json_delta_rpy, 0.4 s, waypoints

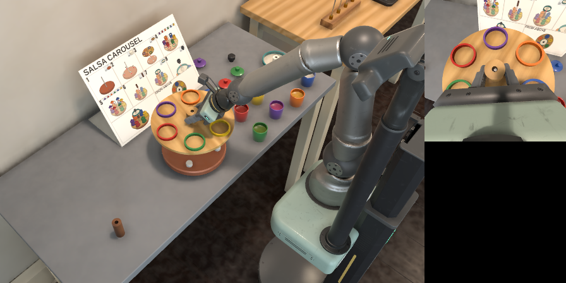R 490 166 181, 65 24 -72, 36 -93 1, 39. Base. Camera -180 816 1203, 42 -47 -78, -74 -67 0

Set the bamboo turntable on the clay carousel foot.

{"arm": {"position": {"x": -0.2, "y": -0.9, "z": -23.9}, "rotation": {"roll": 0.9, "pitch": 0.0, "yaw": 0.9}, "grip": 0.24}, "base": {"forward": 0.0, "left": -0.4, "turn_left": 0.0}}
